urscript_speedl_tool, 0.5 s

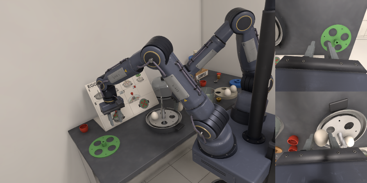R 146 587 924, -15 96 23, -83 0 -55, 42. L -195 546 798, 0 100 0, -86 0 -50, 36. Camera 688, -7 44 89, 99 15 0

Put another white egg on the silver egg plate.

speedl(in_tool([-0.009, 0.184, 0.026, 0.04, 0.00, 0.12]), a=5) # right
rq_move(167) # right
speedl(in_tool([0.000, 0.001, 0.000, 0.00, 0.00, 0.00]), a=5) # left
rq_move(172) # left
